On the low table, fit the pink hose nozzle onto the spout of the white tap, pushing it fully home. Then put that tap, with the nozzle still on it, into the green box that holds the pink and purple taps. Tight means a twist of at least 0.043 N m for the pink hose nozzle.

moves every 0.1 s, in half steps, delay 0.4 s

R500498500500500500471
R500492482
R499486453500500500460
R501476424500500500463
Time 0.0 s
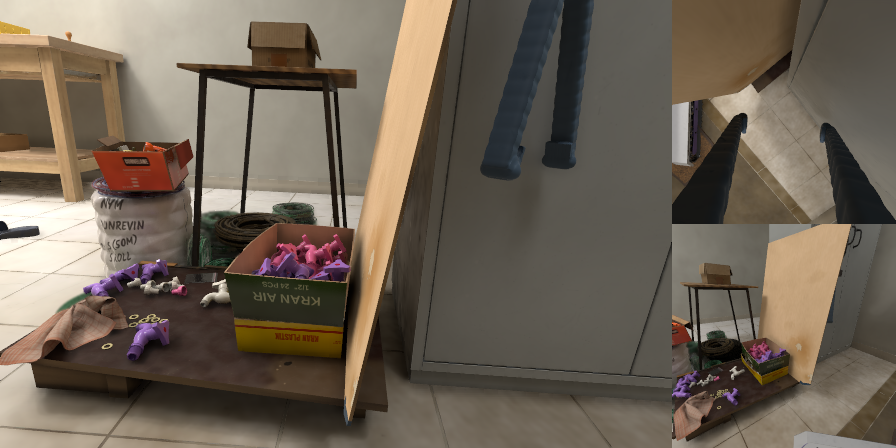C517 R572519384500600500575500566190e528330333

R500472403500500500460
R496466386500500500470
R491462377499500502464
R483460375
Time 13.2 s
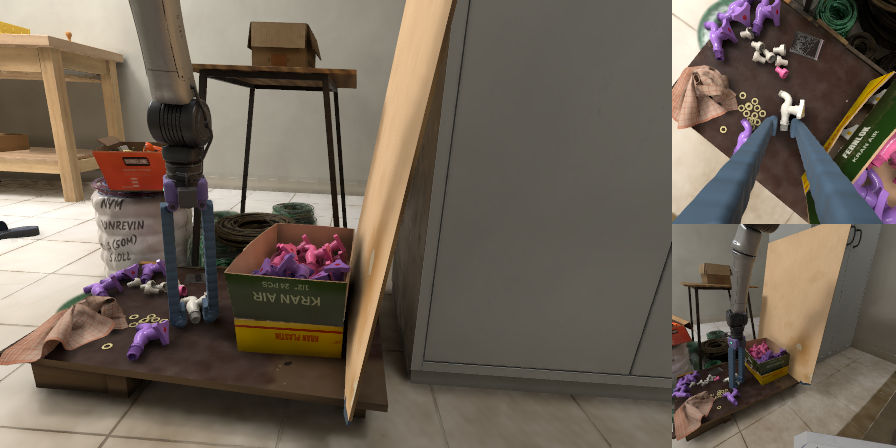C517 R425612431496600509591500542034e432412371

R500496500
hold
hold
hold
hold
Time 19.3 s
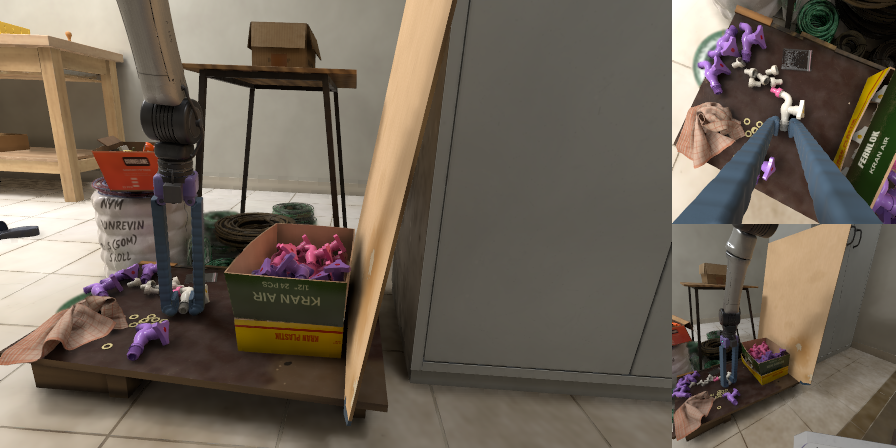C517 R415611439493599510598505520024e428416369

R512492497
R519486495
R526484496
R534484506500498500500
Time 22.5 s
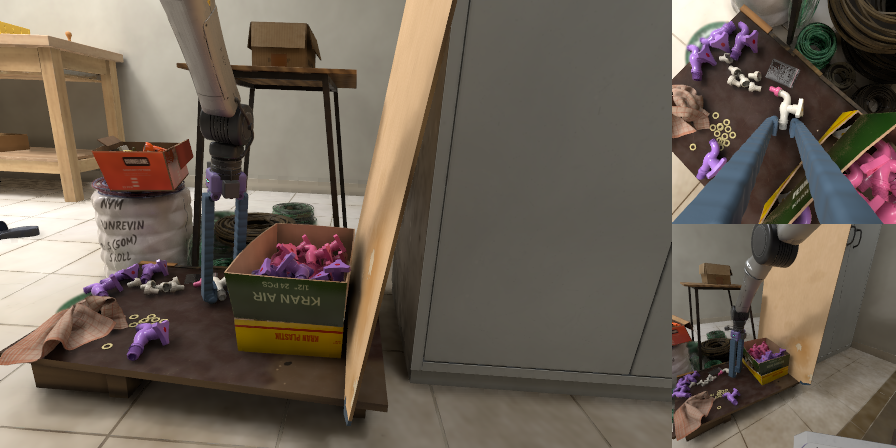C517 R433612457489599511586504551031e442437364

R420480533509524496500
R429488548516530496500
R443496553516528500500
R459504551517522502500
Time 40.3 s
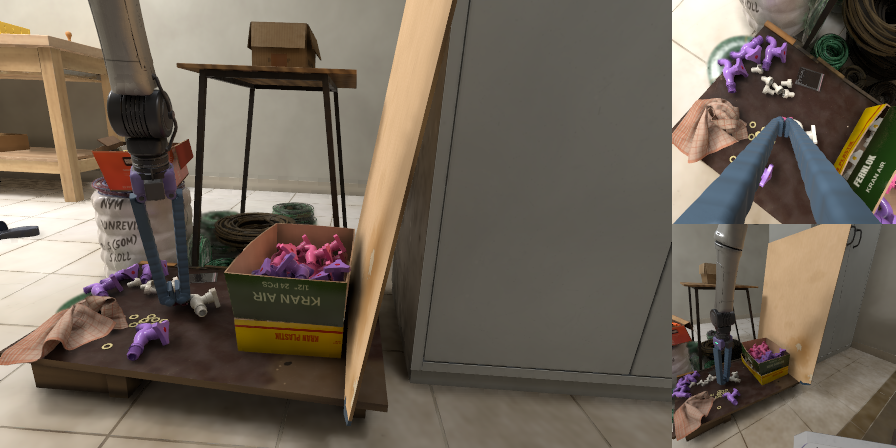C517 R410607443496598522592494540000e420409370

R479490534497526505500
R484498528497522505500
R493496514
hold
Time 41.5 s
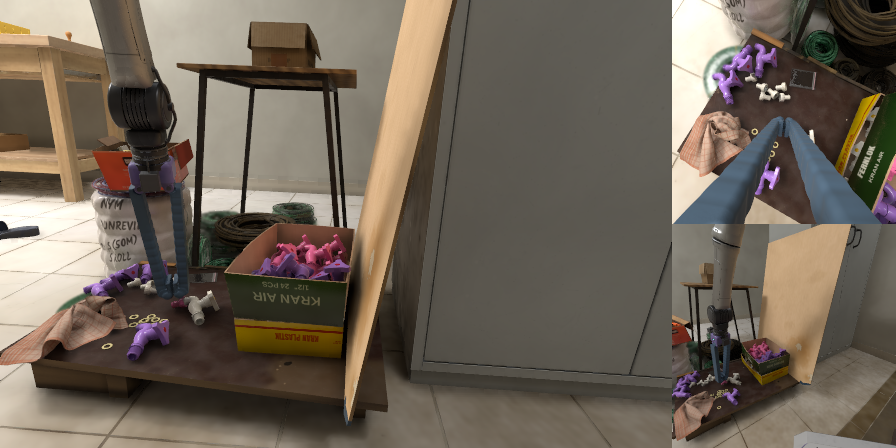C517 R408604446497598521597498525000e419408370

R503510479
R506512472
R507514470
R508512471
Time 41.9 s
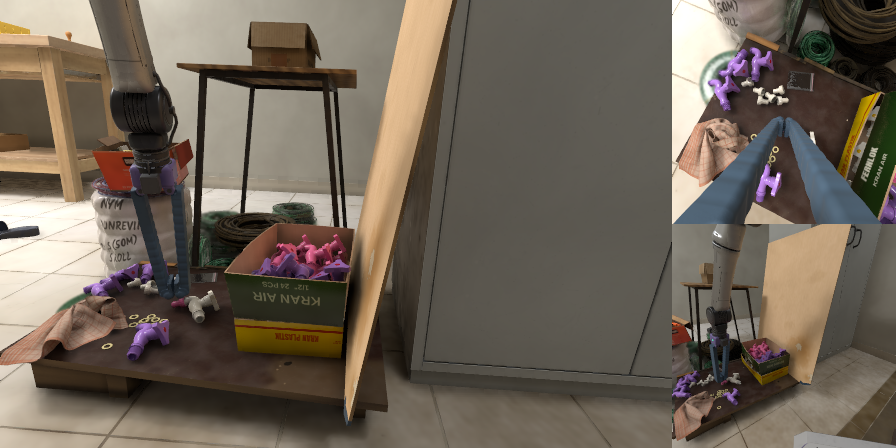C517 R408606448497598521598498521000e419411370

R507512476
hold
hold
R502504491
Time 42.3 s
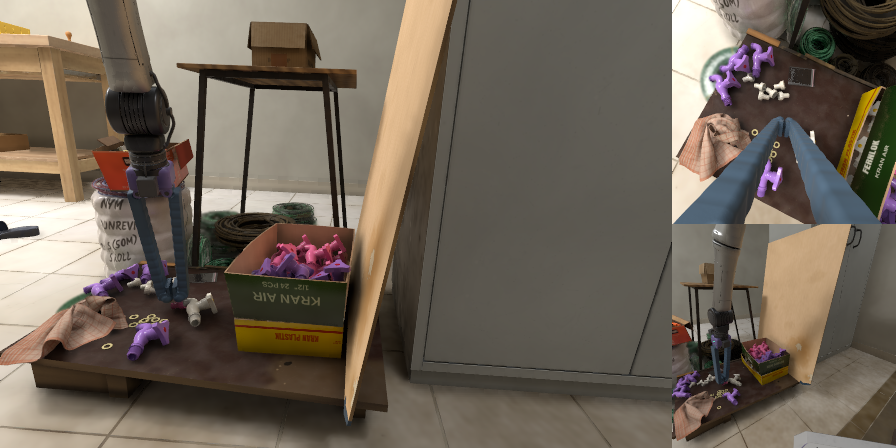C517 R408606445497598521598498521000e419409370

R501496487
R502486491
R502474500
R502478501
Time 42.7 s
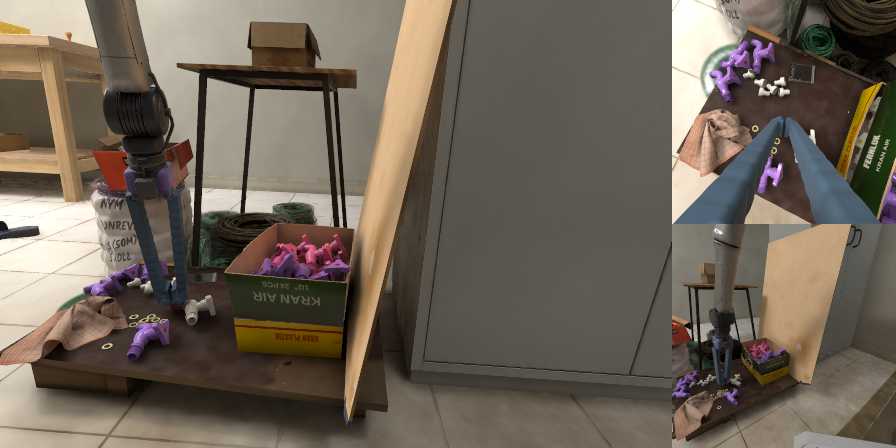C517 R409606442497598522598498521000e419408370

hold
hold
hold
R500490502497478495500
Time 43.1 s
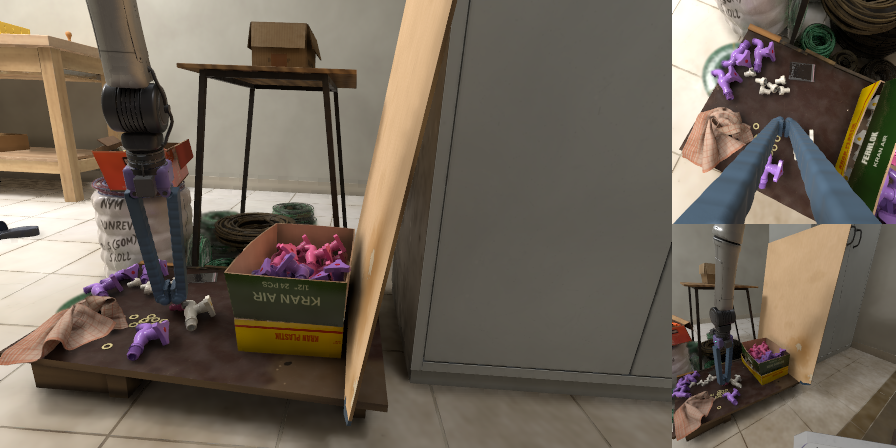C517 R409604441497598521598498521000e419404371

R501484504495454489513
R503482505493438487500
R503488503491430488526
R503496505491424488500
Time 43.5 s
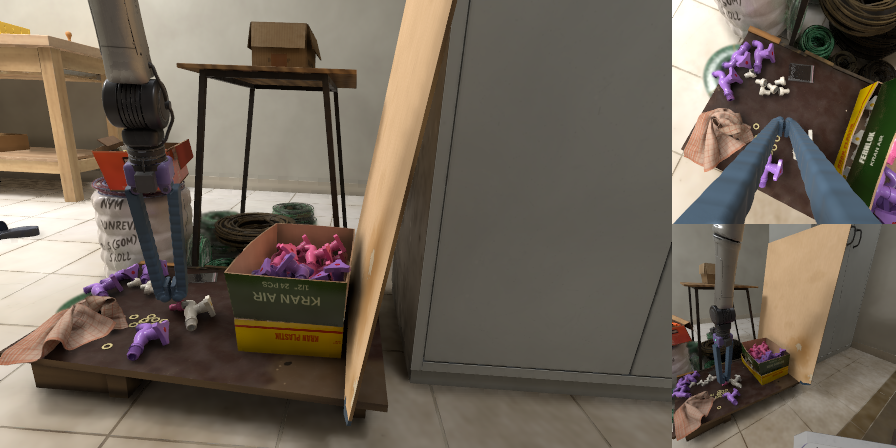C517 R409603441497598521598499521000e419404371

R503500503491424488511
R503504503491422490500
R502506501490422492500
R502508501490426494500
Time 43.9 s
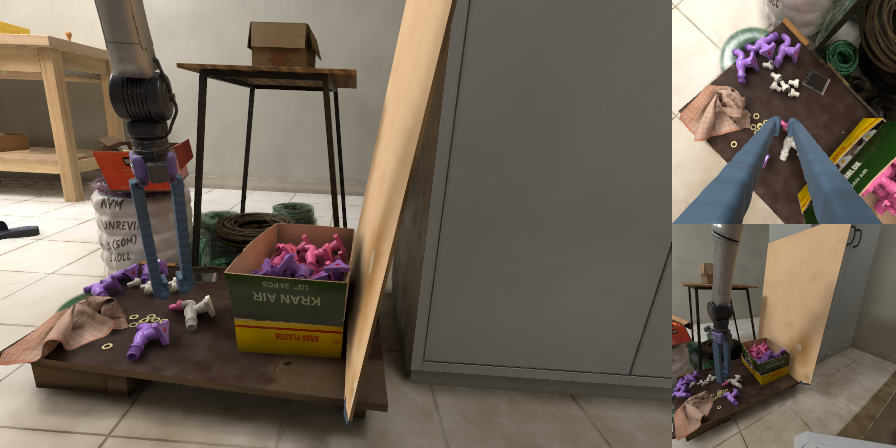C517 R410601442498599515580493560026e420404371

R502510500493432496500
R500522500498454499500
R500534498500478500500
R500534498
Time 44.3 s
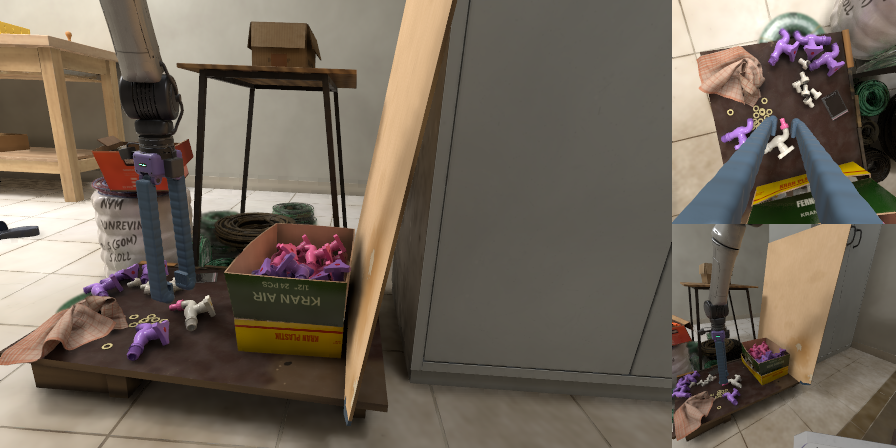C517 R410602442499600506533495594037e420412369

R500526502502498500490
R500514502
R500504500
hold
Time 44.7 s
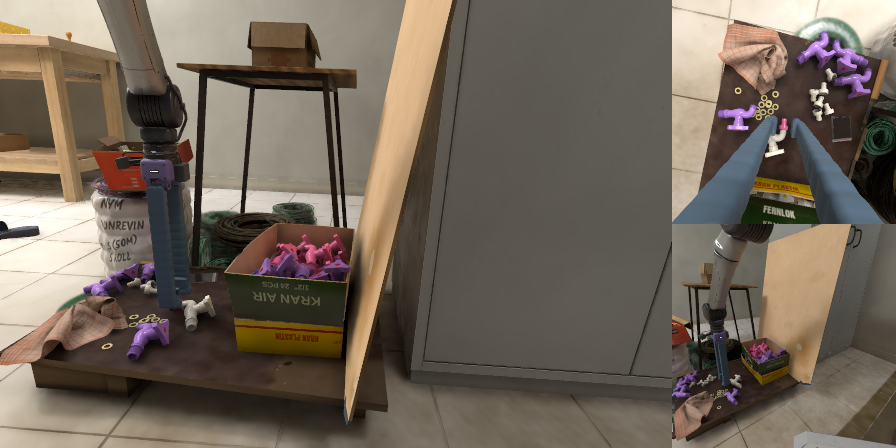C517 R410606442500600501499499600037e420424367

R500496500500500500493
R500498500500500500500
hold
hold
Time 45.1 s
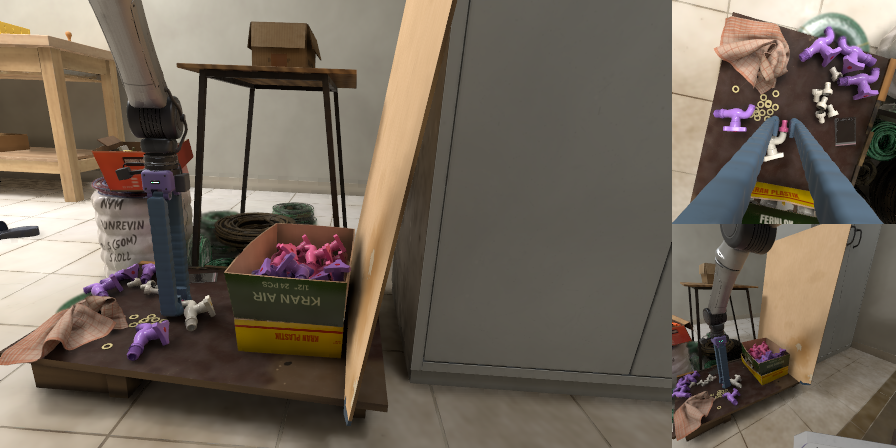C517 R410612442500600501497499600027e420429365

R502498501500500500494
R504498509500494500500
R508498519500486500500
R510498524500484500500
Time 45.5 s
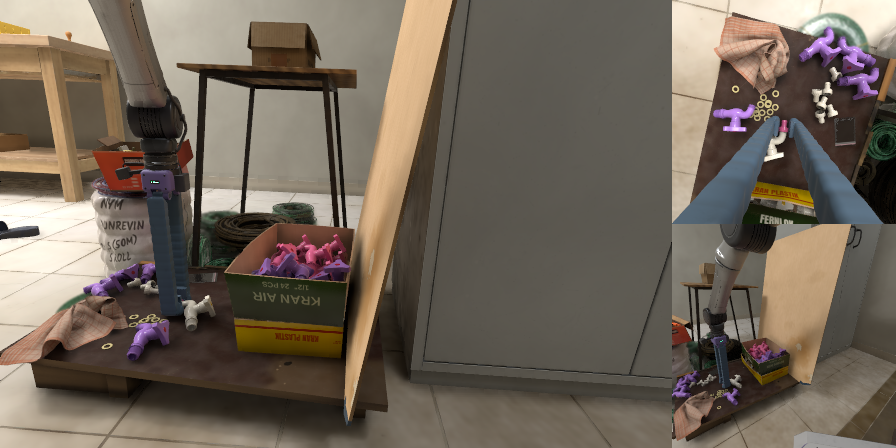C517 R410611442500600502497498600024e420429365

R512498524502486501511
R508498515
R501498506502496501500
R499498502502498500500
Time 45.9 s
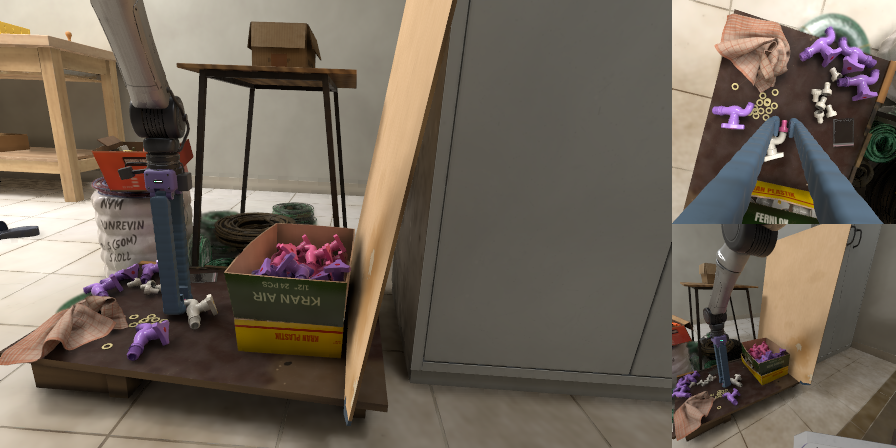C517 R411611444500600501493499600024e421433364

hold
hold
R500492500
R500472498500502500500
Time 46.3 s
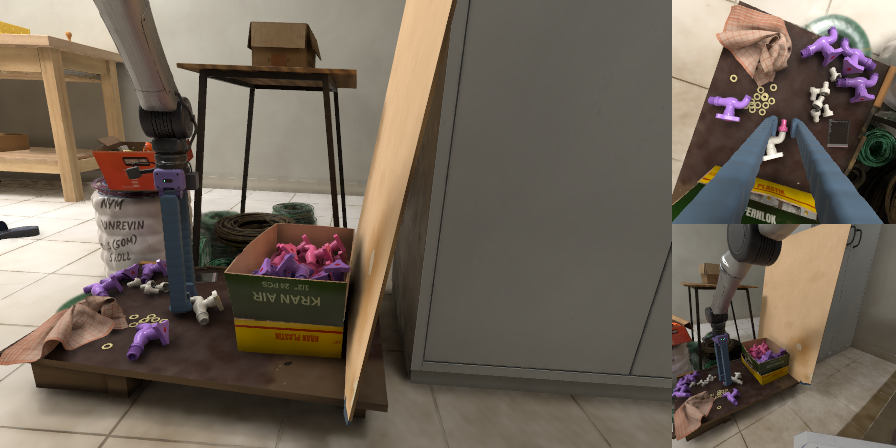C517 R412612447499600501486499599035e423438362

R500450498500506500500
R499450502502532501500
R500470500505562503489
R500486498505578505500
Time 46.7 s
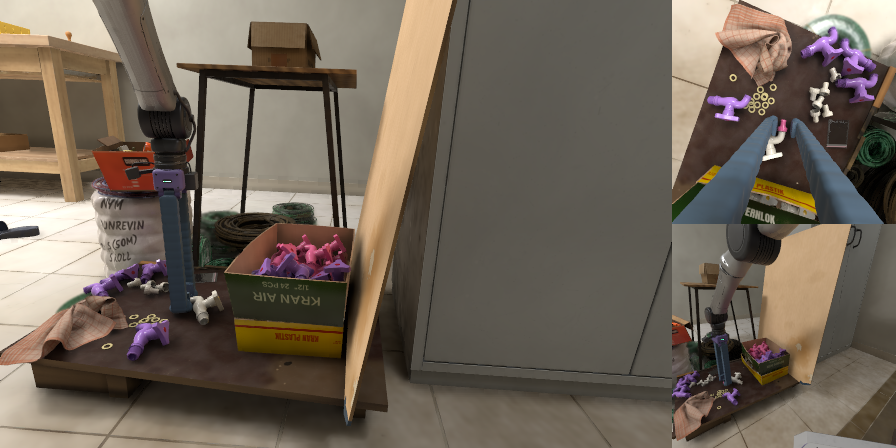C517 R412611447500600502485498599035e423437363

R498486500508580506477
R499488502508578508500
R497490503508576508491
R495492505507576511500
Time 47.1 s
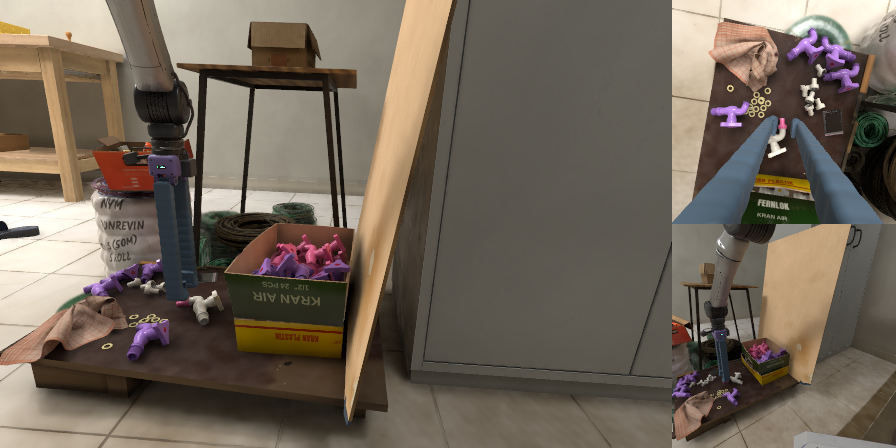C517 R412604447499600505510495599032e422421368

R493496506507574511500
R495498505507568513500
R497502503507560511500
R499504504506546509500
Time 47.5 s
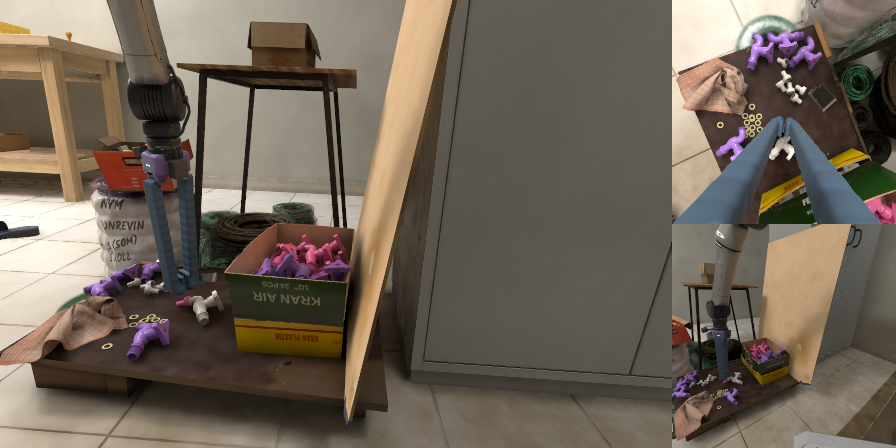C517 R412602448498599512563492577000e422412370

R497506503504532507500
R500504500503518505500
R500500500502508501500
R500498500
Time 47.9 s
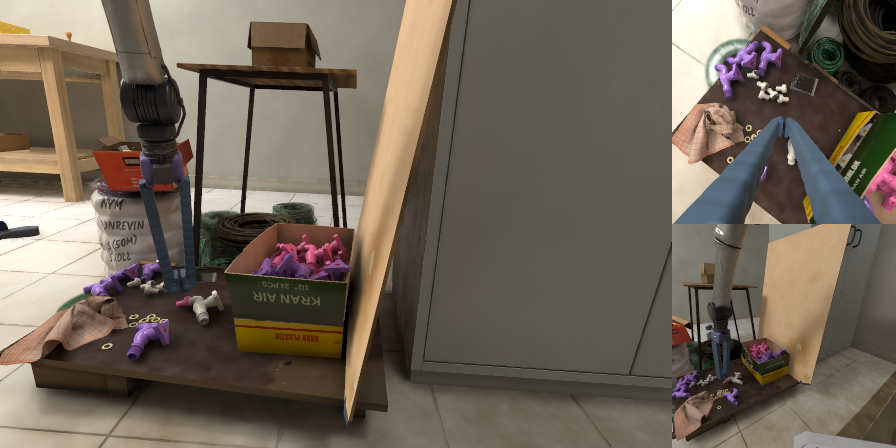C517 R411602449498598518593496536000e421409370

R500496500500500500500
hold
hold
R501510498498502500500
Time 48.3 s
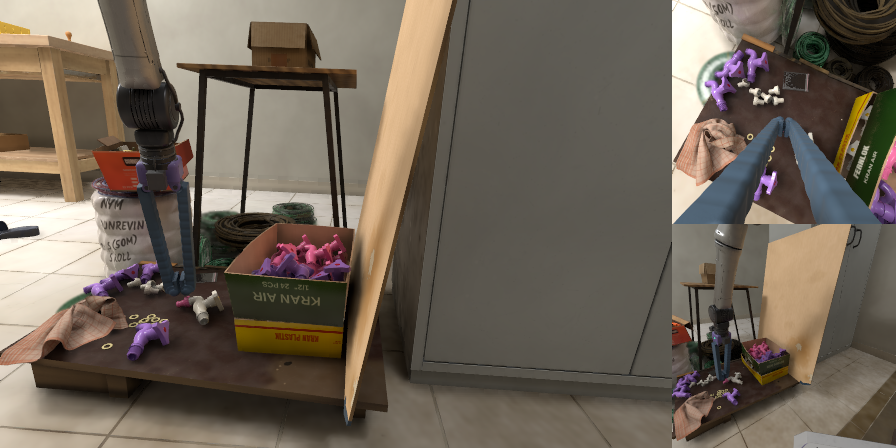C517 R411604449497598521598498520000e421409370

R501520496
R503516493
R501512487500500502500
R503514479
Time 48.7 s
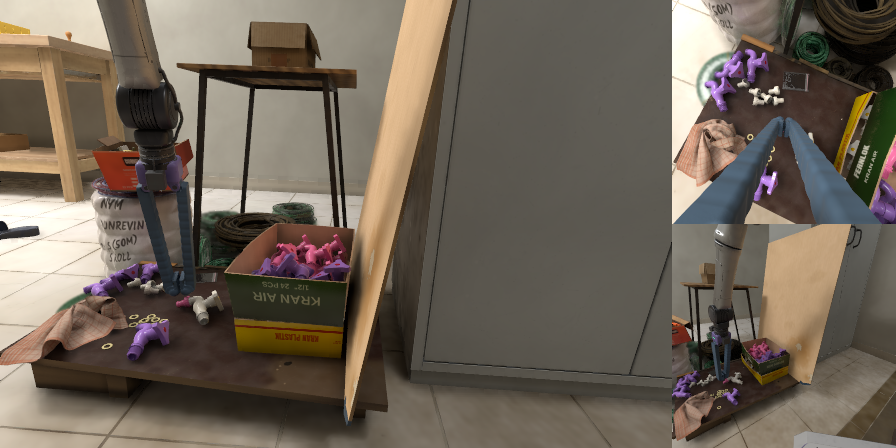C517 R411604449498598521598498520000e421409370

R506514472
R507516468
R505516468
R506516474
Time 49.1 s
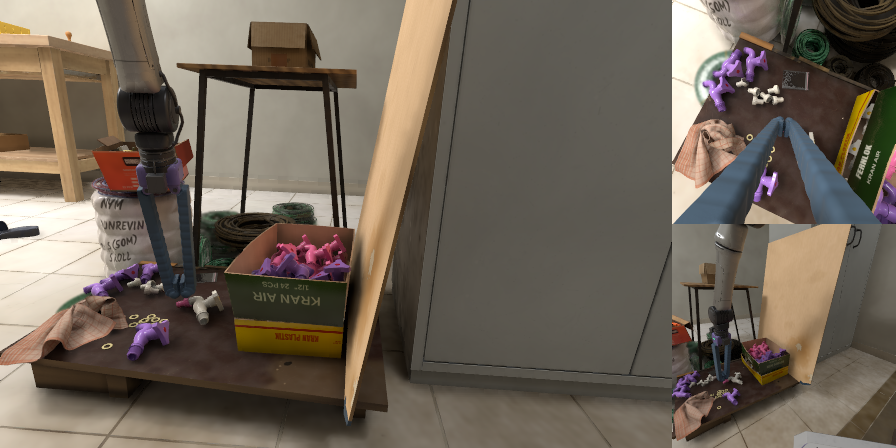C517 R411605449498598520598499519000e421411370

hold
hold
hold
R504508489
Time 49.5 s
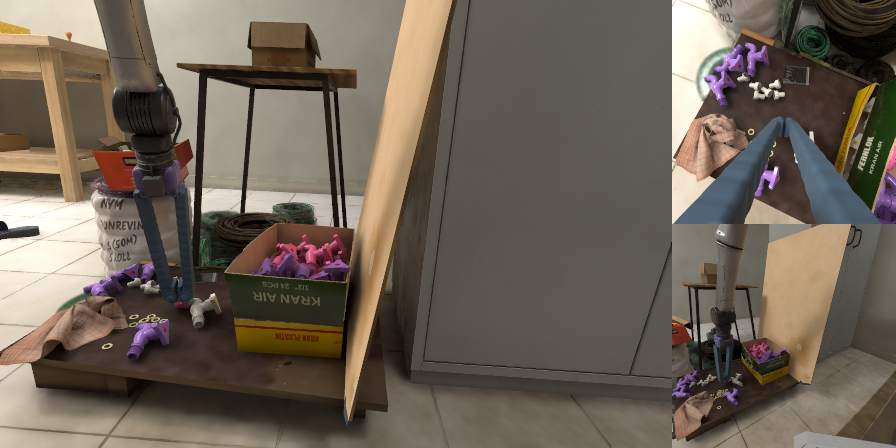C517 R411606445497598521598499519000e421408370

R503500485
R503488487
R503478497
R502478501
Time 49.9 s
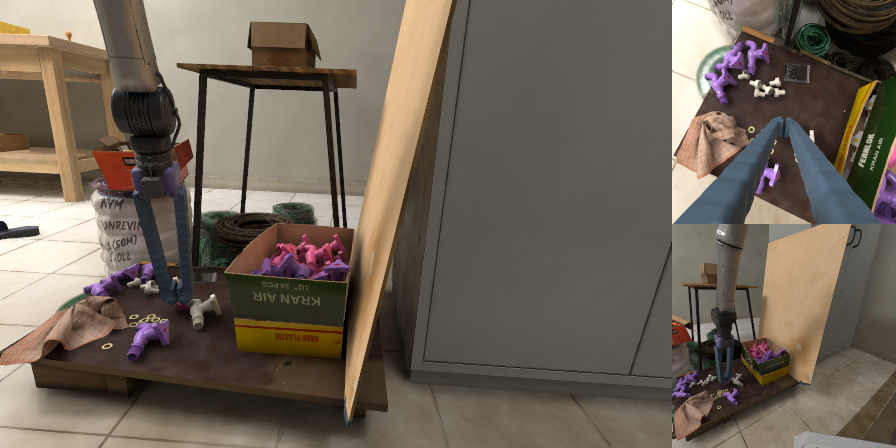C517 R412606443497598521598499519000e421408370

hold
hold
hold
R497500515500512502500
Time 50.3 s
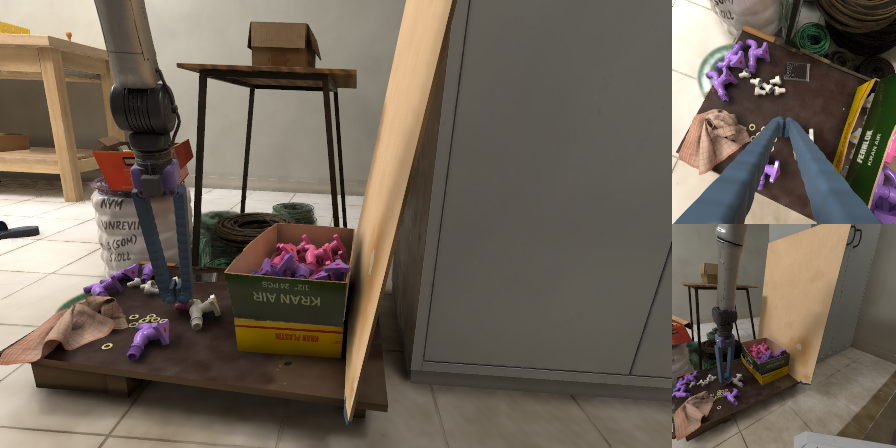C517 R412604442497598521598499519000e421405371

R496504526499522504500
R496512519499518502500
R499518506
R499516496
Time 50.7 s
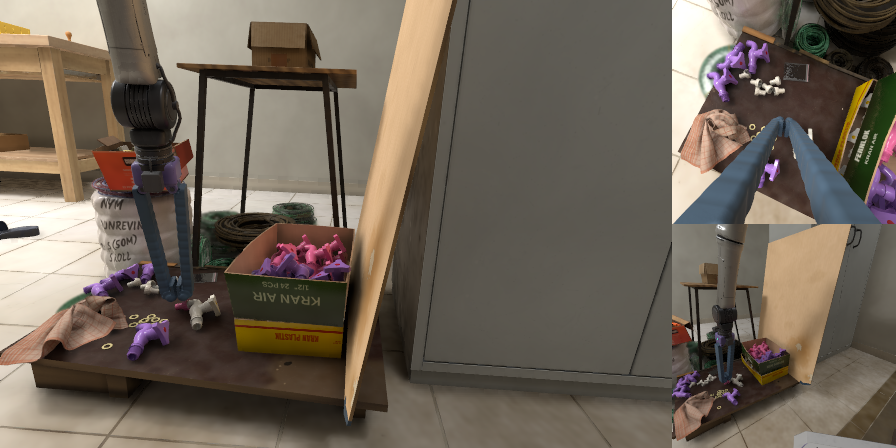C517 R412603442497598520598499519000e421404371

R500510492
R500510484
R501512477
R503514469
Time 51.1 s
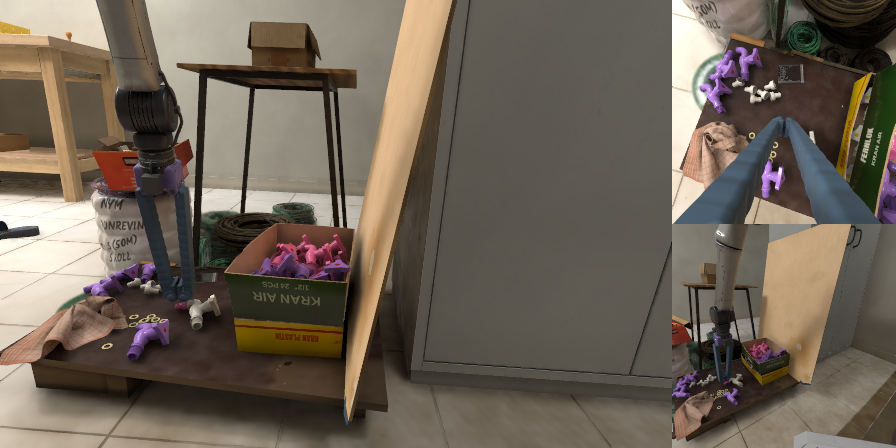C517 R412606445498598519600501508000e421409370

R504516466
R504514472
hold
hold
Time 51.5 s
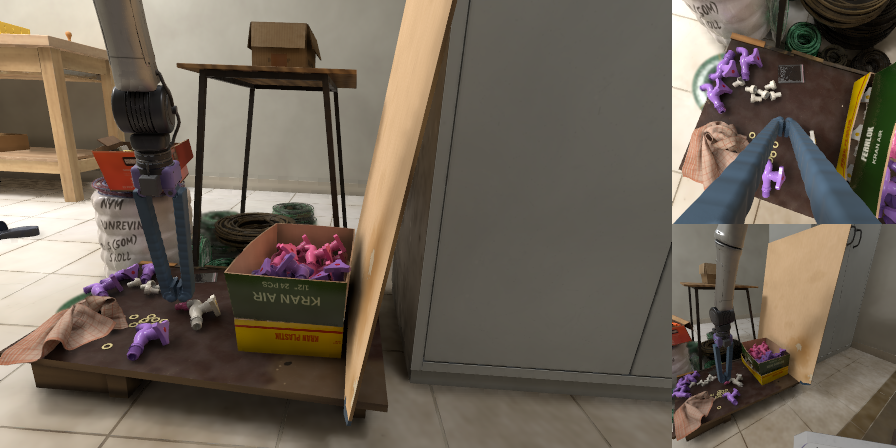C517 R411606444498598521600500508000e420408370

hold
R501504487
R501496485
R502484489
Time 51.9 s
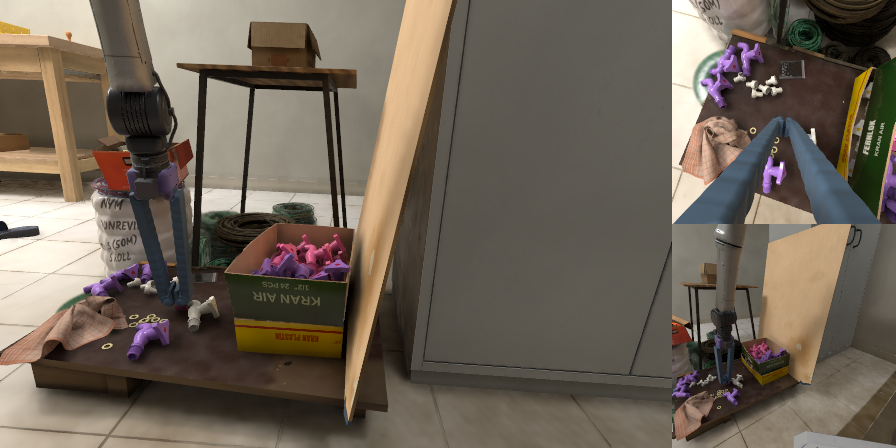C517 R411606441498598521600500508000e420407370

R503474497
R502478501
hold
hold
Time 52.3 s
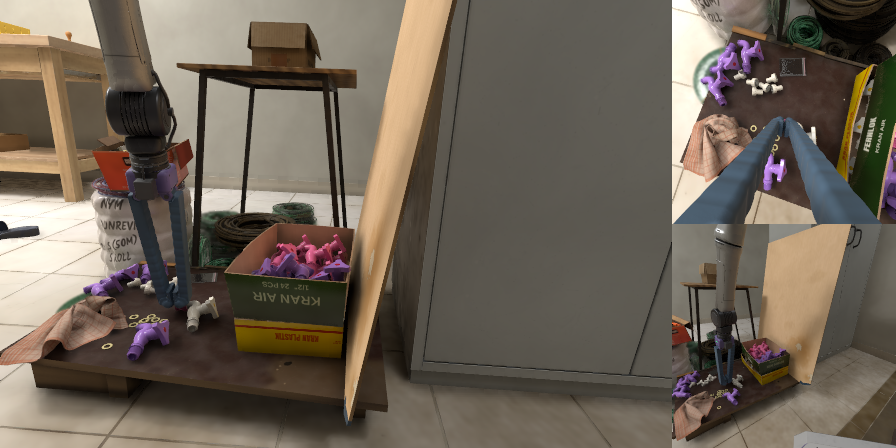C517 R411606440498598520600500508000e420406370

R513482485496496499500
R528468469489490498510
R540466460484484500508
R543476455476478504519
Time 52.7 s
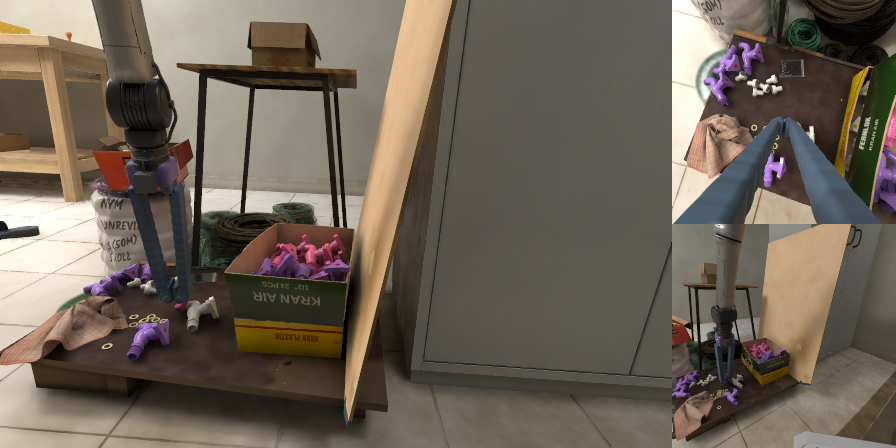C517 R412603439498598520600501508000e420403371

R544486453475478508500
R541492457480482511527
R536502463486488510500
R531508468489494507500
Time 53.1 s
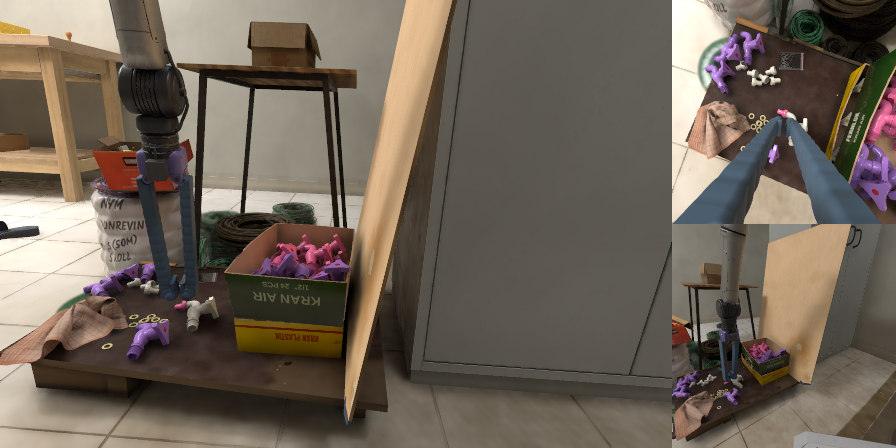C517 R417599434497599514599501515007e425397372

R522510478495498503500
R515508486
R508506492
R505504497
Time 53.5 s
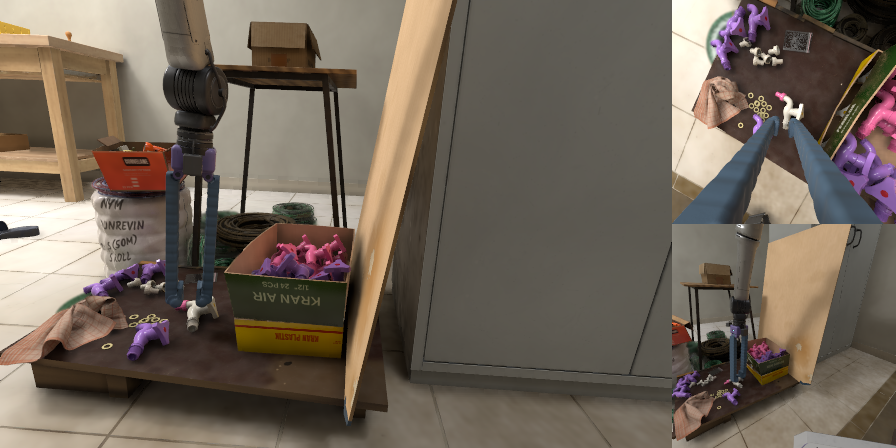C517 R425598425490599499596510527024e437399373

hold
hold
hold
R498512499
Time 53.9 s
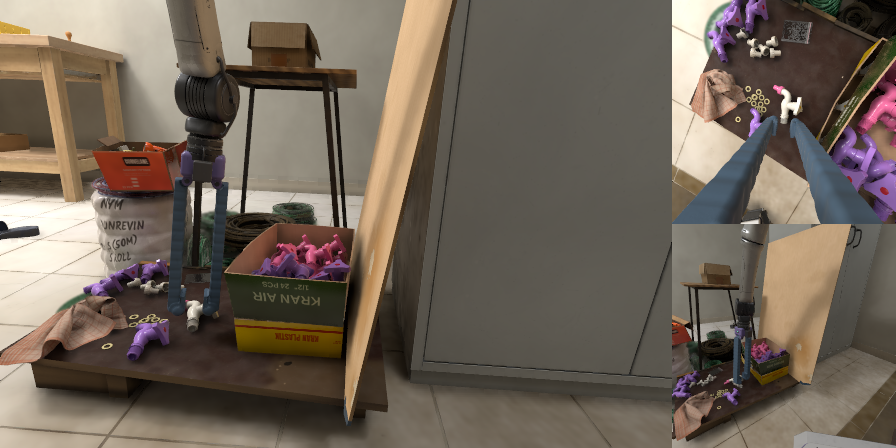C517 R429600421488599497595513528033e441401373

R496528499
R495538497
R494534499
R496528499
R498520499501500498496
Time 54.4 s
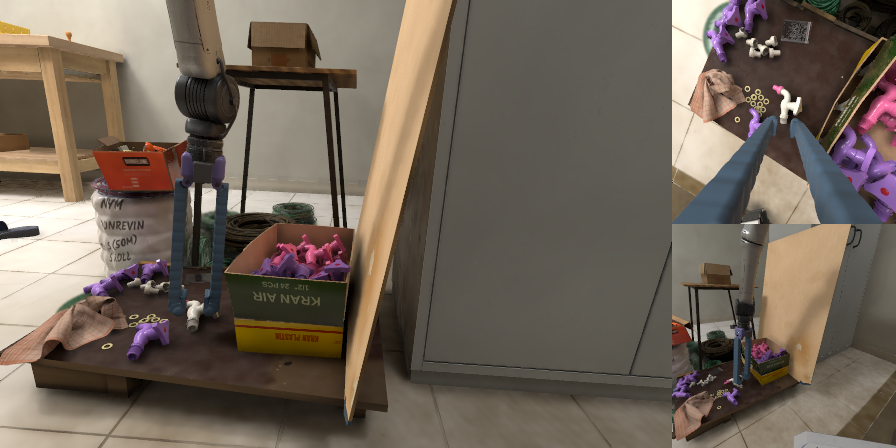C517 R429601421488599497595512527033e441402372

R498512499505500488500
R497508497507500478500
R496502501508500480500
hold
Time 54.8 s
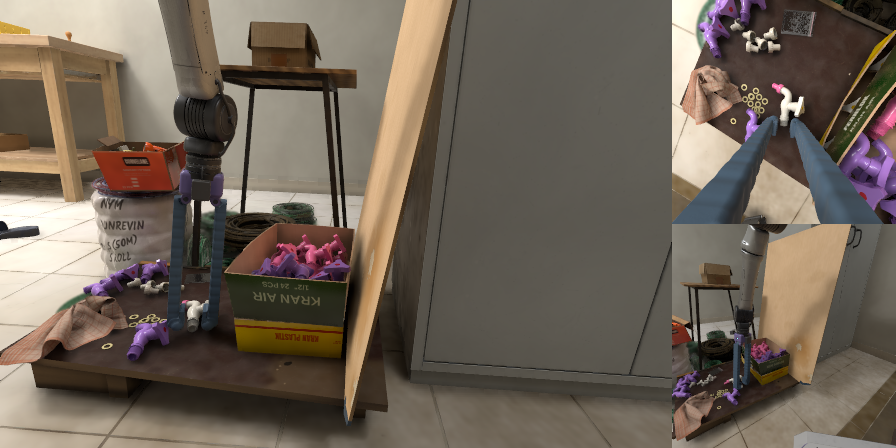C517 R428610421488599496595512528033e440411371

hold
R502496500500498500495
hold
hold
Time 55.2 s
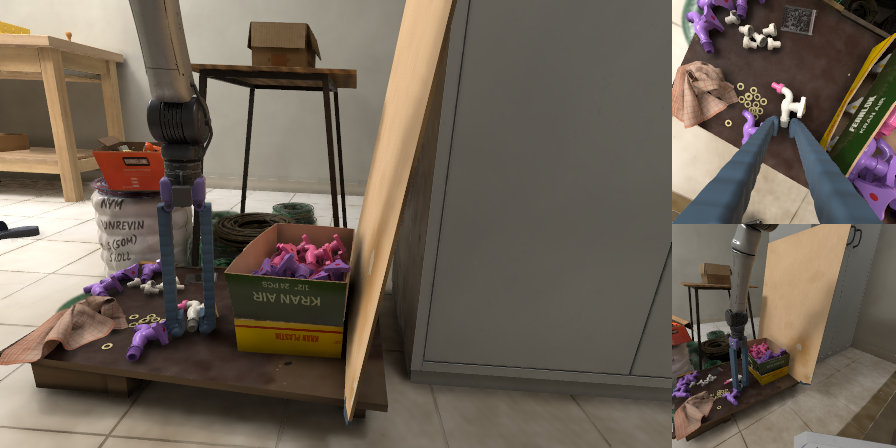C517 R427612421499600500596501528029e431411371

hold
R500498500500500500490
R500498500500500500490
R500496500500500500490
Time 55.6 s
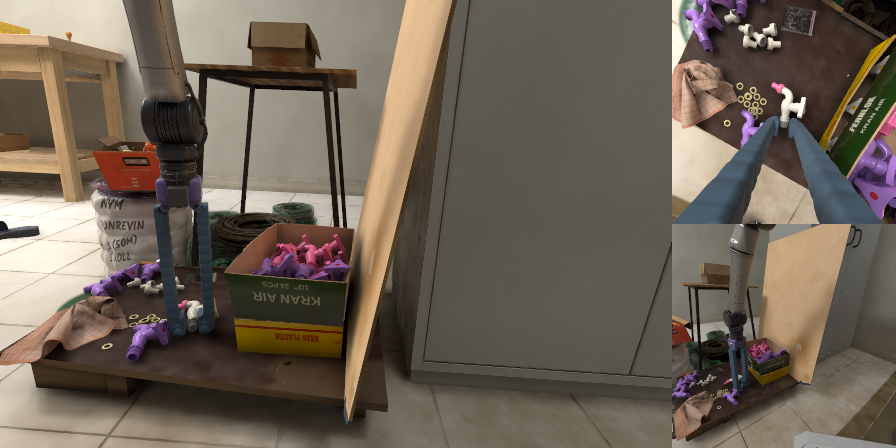C517 R427612421500600500596500528024e430411371

R500496500500500500490
R500498500500500500490
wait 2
R498468500
R498434500
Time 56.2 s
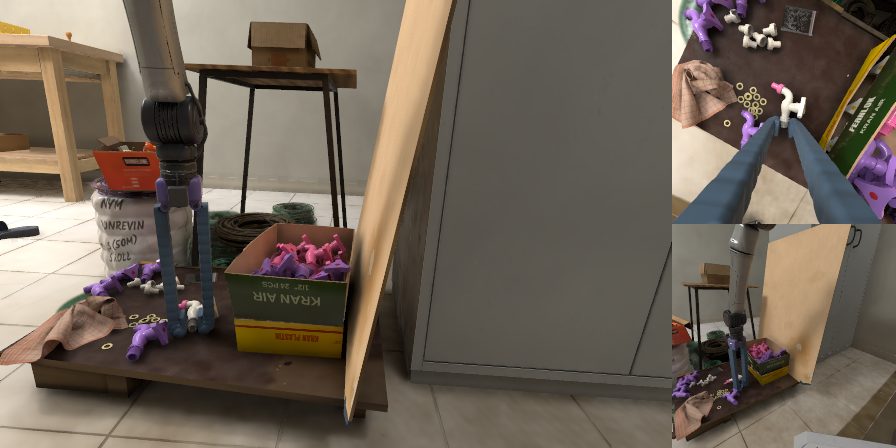C517 R427612421500600500596500528022e430411371

R498402500
R498390499496502501500
R496378501
R498374500494504499500
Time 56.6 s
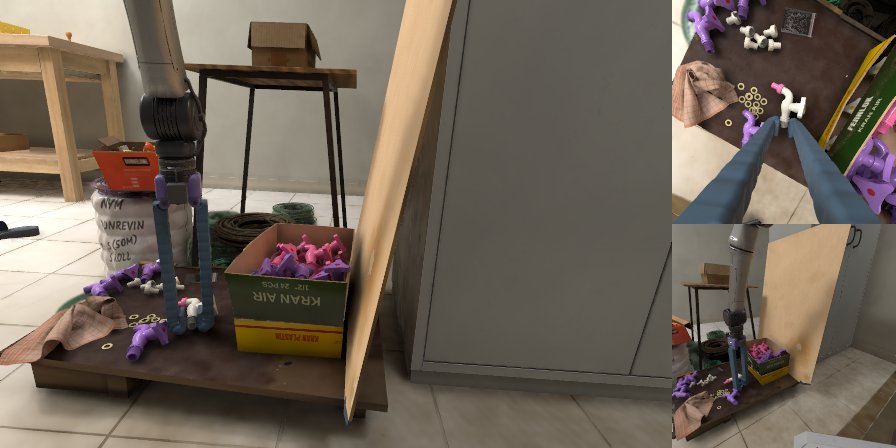C517 R427608421500600501596499528022e430408371

R500374502494510499500
R510378506494518499500
R543404517494528499500
R580436533496534501500
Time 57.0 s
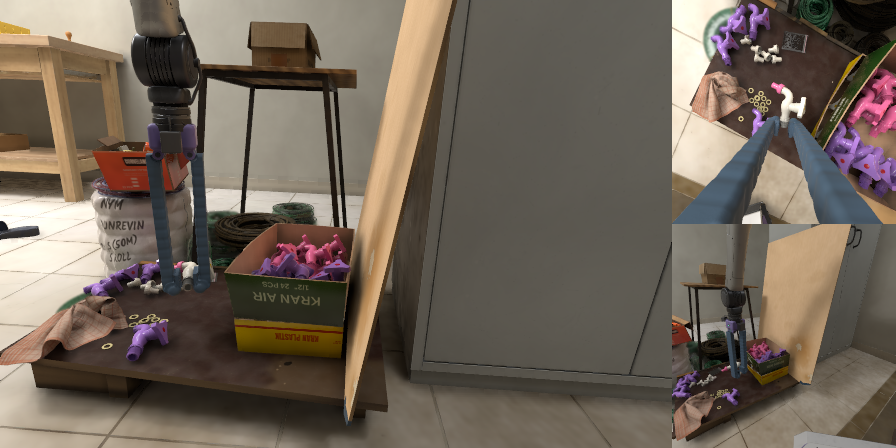C517 R427585421500600502596500527022e430385373

R604472541498538500500
R613490543500540500500
R615500543501538498500
R613498543503534497500
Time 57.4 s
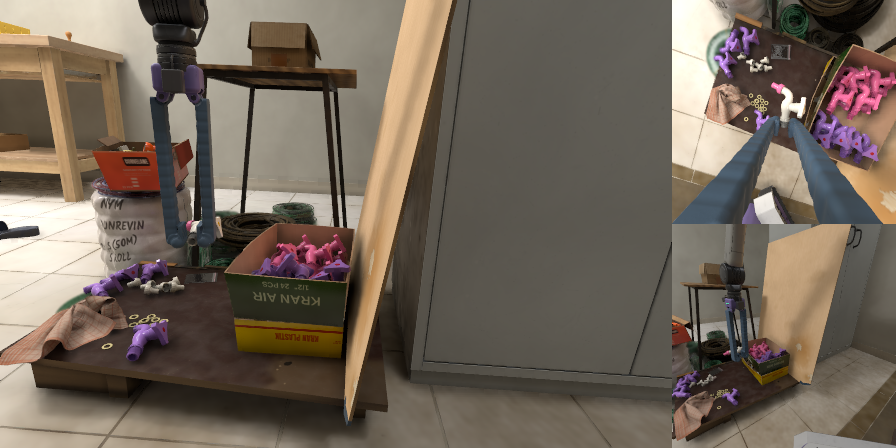C517 R432562423500600499599500512022e432363372

R603508537505526497500
R590520532505516497500
R566536526505508497500
R545546518
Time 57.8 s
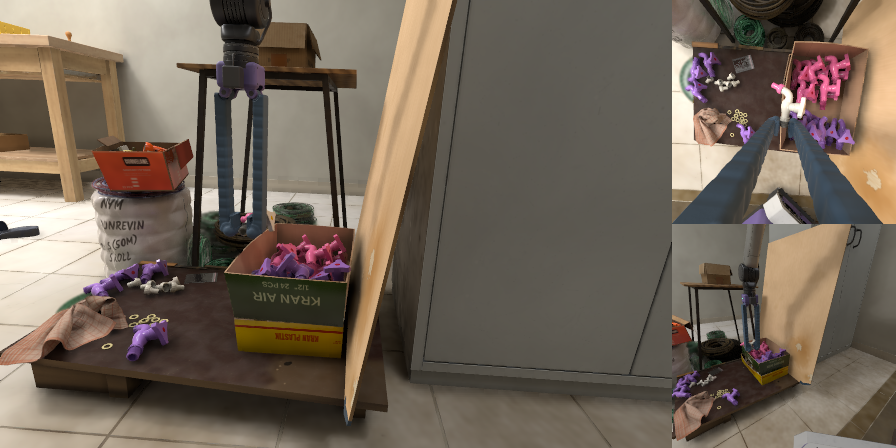C517 R456560432498600497599501483022e450367372

R527544510
R518534506
R509520504
R505510503
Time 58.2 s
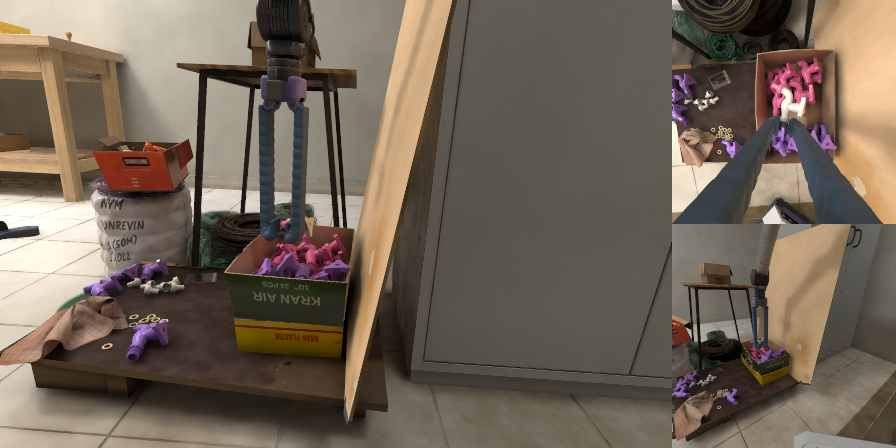C517 R474566438499600499596501472022e463376371

hold
hold
hold
hold
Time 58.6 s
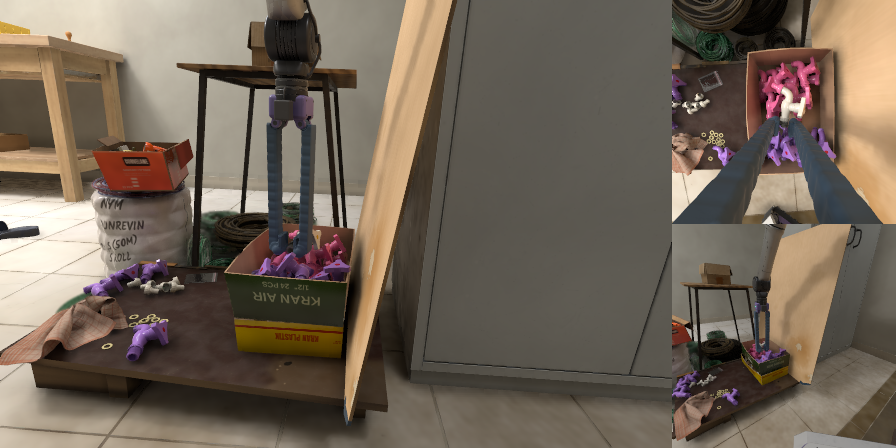C517 R477573440500600500596500473022e465385371

R500502500500500498500
R500506500
R500510500
R500508500
